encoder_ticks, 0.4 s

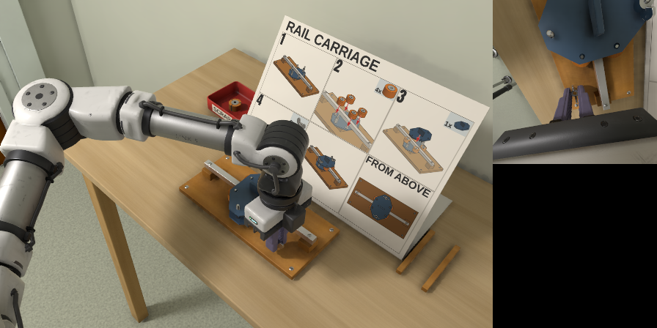R joints -49 102 87 109 -102 -89 29, 709 -50 42, 1 0 -100, 100 2 1, 13. Torso joints 505. Base. Camera 334 -392 748, 47 52 -71, 75 -66 0
1487,3211,3034,3286,884,1035,2377,13,505,0,0,2048

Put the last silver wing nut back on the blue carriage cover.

1417,3283,2997,3274,806,1019,2082,0,505,0,0,2048
